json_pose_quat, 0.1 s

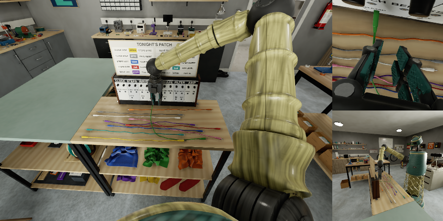R 724 -433 97, 6 -5 -100, -74 -67 -1, 28. Base. Head -37 40. Camera 118 -52 623, 61 -46 -65, -60 -80 0
{"arm": {"position": [0.724, -0.433, 0.097], "rotation": [0.011, 0.913, -0.407, 0.036], "gripper": 0.028}, "base": [0.000, 0.000, 0.000], "head": [-0.645, 0.705]}

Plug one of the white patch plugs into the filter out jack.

{"arm": {"position": [0.699, -0.442, 0.095], "rotation": [0.015, 0.838, -0.544, 0.029]}}
